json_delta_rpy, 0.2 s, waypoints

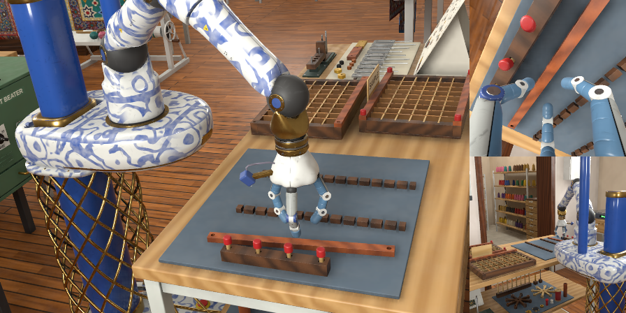R 552 -249 62, 1 -2 -100, -14 99 -2, 47, tips 0 -31 147, 27 16 147, -27 16 147. Base. Camera 871 -1140 671, -39 81 -44, 92 38 -12

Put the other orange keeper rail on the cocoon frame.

{"arm": {"position": {"x": -2.3, "y": 0.4, "z": -7.2}, "rotation": {"roll": 0.3, "pitch": 0.6, "yaw": -1.0}, "grip": 0.32, "thumb": {"thumb_x": 0.0, "thumb_y": 0.7, "thumb_z": -0.8}, "index": {"index_x": -2.0, "index_y": -1.0, "index_z": 0.0}, "middle": {"middle_x": 0.5, "middle_y": -0.1, "middle_z": -0.6}}}
